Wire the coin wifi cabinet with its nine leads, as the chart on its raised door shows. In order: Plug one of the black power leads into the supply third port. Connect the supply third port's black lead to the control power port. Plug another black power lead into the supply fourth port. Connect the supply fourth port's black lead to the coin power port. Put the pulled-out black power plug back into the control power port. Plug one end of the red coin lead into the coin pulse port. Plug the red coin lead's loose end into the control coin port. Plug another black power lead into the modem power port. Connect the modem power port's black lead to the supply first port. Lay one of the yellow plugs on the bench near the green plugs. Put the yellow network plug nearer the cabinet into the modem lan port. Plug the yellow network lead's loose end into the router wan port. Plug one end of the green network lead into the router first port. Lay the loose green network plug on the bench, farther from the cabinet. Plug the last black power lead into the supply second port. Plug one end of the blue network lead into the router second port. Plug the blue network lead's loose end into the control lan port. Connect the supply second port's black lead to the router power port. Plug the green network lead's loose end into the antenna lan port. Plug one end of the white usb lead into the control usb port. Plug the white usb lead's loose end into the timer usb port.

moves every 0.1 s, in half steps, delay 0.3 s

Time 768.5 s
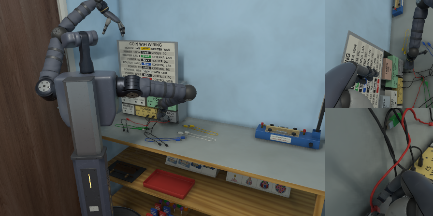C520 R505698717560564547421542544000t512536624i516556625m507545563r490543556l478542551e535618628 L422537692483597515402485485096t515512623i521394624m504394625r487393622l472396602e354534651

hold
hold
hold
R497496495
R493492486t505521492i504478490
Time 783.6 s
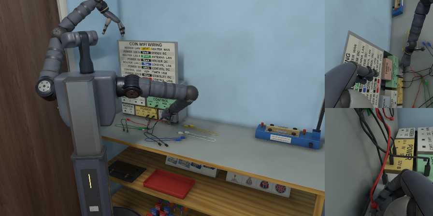C520 R509698722534571562413500548000t517537624i516558625m507545563r490543556l478542551e537617621 L422537692483597515402485485096t515512623i521394624m504394625r487393622l472396602e354534652

Rt500496500i500503500
Rt499491500i499508500m500499505r500498504l501498502
Ri499508500m500499504r500499503l501498503
Rt499495500i499504500m500499509r500498507l501498506
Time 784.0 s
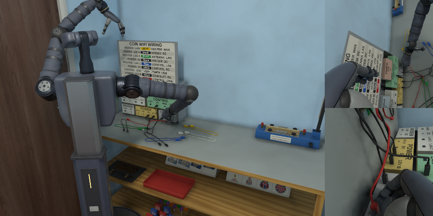C520 R509698722534571562413500549004t517534624i516562625m507545563r490543556l478542551e537617621 L422537692483597515402485485096t515512623i521394624m504394625r487393622l472396602e354534651

Rr500499504l500499505
R498498499t499499500m500500503
R495494493m500500502r500500502l500500502
R490484484m500500502r500500502l500500502
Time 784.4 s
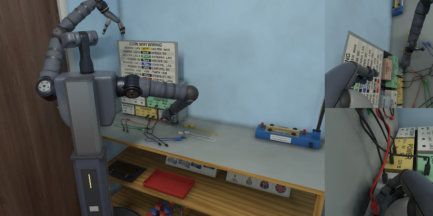C520 R509698722534571562413500549015t516526624i515569625m507543570r490541561l479539556e537617621 L423537692483597515402485485096t515512623i521394624m504394625r487393622l472396602e354534651

R478466468500496503500r500500502
R463450452502488507500r500500502
R439448445502482510500
R421452447504478511500r500499501
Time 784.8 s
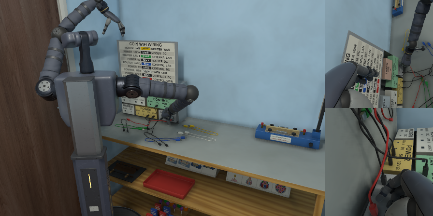C520 R507696719534571562413500548015t515526624i515568625m507543573r490541564l478539559e538614618 L423537692483597515402485485096t515512623i521394624m504394625r487393622l472396602e354534651

R408462460504476511500
R400472469503476508500
R396476479503476508500
R399480481502476507500
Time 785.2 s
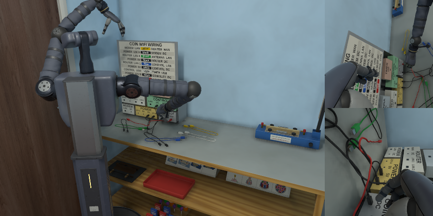C520 R493685708520571567407493536015t515526624i515568625m507543574r490540566l478539560e539608612 L422537692483597515402485485096t515512623i521394624m504394625r487393622l472396602e354534651

R400484487502476504500
R395484493503476503500
R393488513502474501500
R398494536500474500500
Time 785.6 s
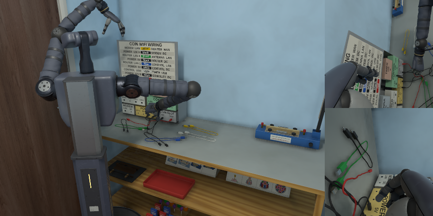C520 R471681704505571571403487519015t515526624i515568625m507543574r490540566l478539560e539610617 L422537692483597515402485485096t515512623i521394624m504394625r487393622l472396602e354534651

R414500563501474498500
R429506582501474496500
R443510596501474496500
R452510601501474493500
